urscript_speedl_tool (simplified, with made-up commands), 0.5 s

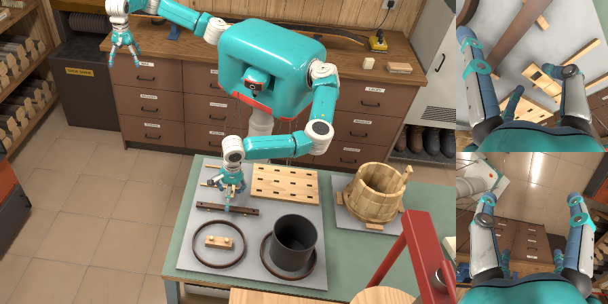R -380 770 1348, 0 100 1, -78 -1 63, 126, tips 0 -73 123, 72 0 123, 0 72 123, -72 0 123. L 59 1001 863, 1 100 7, -99 0 12, 44, tips 0 29 123, 93 0 112, 0 -29 123, -96 0 109. Base. Camera 1060, 3 69 73, 100 -5 0

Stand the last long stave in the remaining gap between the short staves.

right: speedl(in_tool([0.000, 0.000, 0.000, 0.00, 0.00, 0.00]), a=5)
right: rq_move(0)
right: set_thumb([0.000, 0.000, 0.000])
right: set_index([0.000, 0.000, 0.000])
right: set_middle([0.000, 0.000, 0.000])
right: set_ring([0.000, 0.000, 0.000])
left: speedl(in_tool([0.004, 0.001, 0.045, 0.00, 0.00, 0.00]), a=5)
left: rq_move(179)
left: set_thumb([0.000, -0.007, -0.001])
left: set_index([0.000, 0.000, 0.000])
left: set_middle([0.000, 0.008, -0.002])
left: set_ring([0.000, 0.000, 0.000])
set_base([0.000, 0.000, 0.000])
